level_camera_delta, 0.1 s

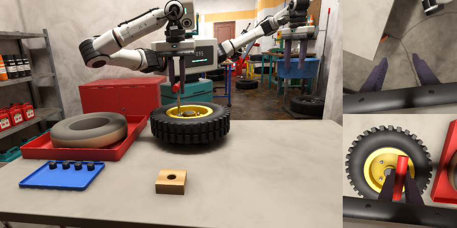R 15 151 783, 0 100 0, -98 0 20, 21. L 553 119 1037, 0 100 0, -38 0 92, 62. Base. Camera 1197, -2 29 96, 100 6 0

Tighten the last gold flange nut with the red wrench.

R500499500500558500479 L500500500500500500500
